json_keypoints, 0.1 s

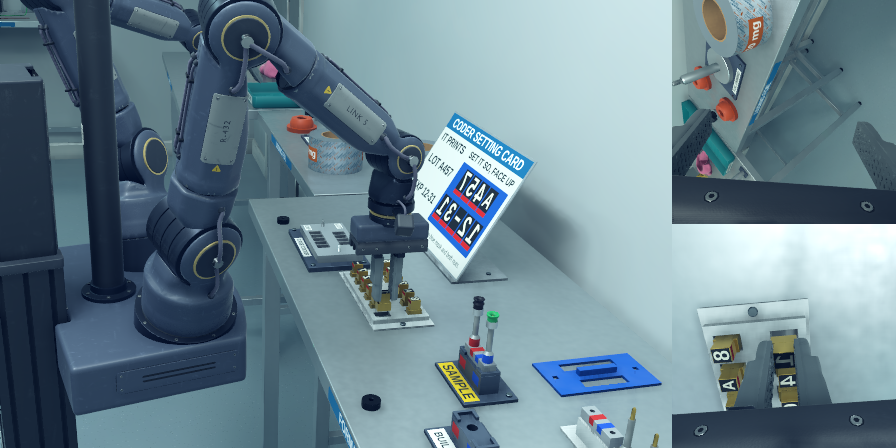R 335 -292 52, 0 0 -100, -98 21 0, 15. L 349 408 208, 58 41 -71, -74 -11 -66, 110. Base. Camera -262 -1289 602, 42 83 -36, 90 -44 4
{"right": {"points": [335.7, -292.3, 172.0, 352.5, -295.9, 51.9, 318.2, -288.5, 52.1]}, "left": {"points": [279.7, 358.5, 293.0, 300.6, 400.9, 164.9, 396.8, 414.7, 251.2]}, "base": [0.0, 0.0, 0.000]}

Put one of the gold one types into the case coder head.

{"right": {"points": [336.2, -271.4, 196.6, 349.6, -274.2, 76.5, 322.1, -268.3, 76.6]}, "left": {"points": [278.8, 358.3, 293.2, 299.8, 400.7, 165.2, 396.0, 414.5, 251.6]}}
